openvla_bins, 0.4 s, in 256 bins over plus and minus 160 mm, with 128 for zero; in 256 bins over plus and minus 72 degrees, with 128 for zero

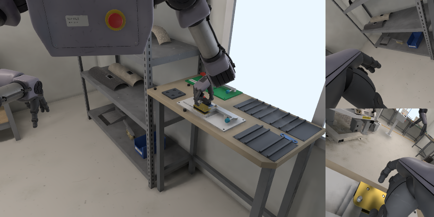R 197 -23 1230, -1 92 40, -87 19 -45, 35, tips 16 12 112, 24 81 114, 5 43 73, -11 41 65, -27 38 58. L -486 32 989, 0 87 49, 10 49 -87, 96, tips 15 12 123, 26 -105 124, 5 -106 125, -16 -106 122, -40 -102 103. Base. Camera 628, 0 -87 -49

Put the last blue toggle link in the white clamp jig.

135 117 122 129 164 148 94 128 128 128 128 128 128 128 128 128 128 128 128 128 128 128 128 128 128 128 128 128 255 128 128 128 128 128 128 128 128 128 128 128 128 128 128 128 128 128 128
